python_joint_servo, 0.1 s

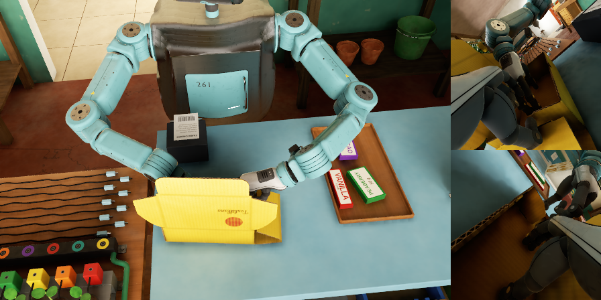R joints 86 28 -76 82 92 -58 -40, 579 -46 877, 15 2 -99, 9 99 4, 79, tips 16 -9 123, 22 86 125, 4 84 125. L joints 81 32 -67 80 114 -56 -53, 567 40 920, 3 -37 -93, -9 93 -37, 28, tips 15 -18 106, 16 -77 108, 6 -44 75. Torso joints 225. Base. Camera 1199 -12 1796, -68 2 -73, 7 100 -4
right.servo_j([1.499, 0.483, -1.329, 1.426, 1.607, -1.007, -0.695])
right.gripper.move(0.079)
right.move_thumb(0.016, -0.009, 0.123)
right.move_index(0.022, 0.086, 0.125)
right.move_middle(0.004, 0.084, 0.125)
left.servo_j([1.406, 0.561, -1.176, 1.390, 1.996, -0.974, -0.931])
left.gripper.move(0.028)
left.move_thumb(0.015, -0.018, 0.106)
left.move_index(0.016, -0.077, 0.108)
left.move_middle(0.006, -0.044, 0.075)
torso.move(0.225)
base.move(0.000, 0.000, 0.000)

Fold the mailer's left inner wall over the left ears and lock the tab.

right.servo_j([1.486, 0.465, -1.355, 1.399, 1.586, -1.008, -0.701])
right.gripper.move(0.070)
right.move_thumb(0.016, 0.004, 0.124)
right.move_index(0.023, 0.091, 0.126)
right.move_middle(0.004, 0.085, 0.125)
left.servo_j([1.399, 0.599, -1.142, 1.350, 2.019, -1.018, -0.975])
left.gripper.move(0.027)
left.move_thumb(0.016, -0.016, 0.105)
left.move_middle(0.006, -0.044, 0.074)
torso.move(0.224)
base.move(0.000, 0.000, 0.001)
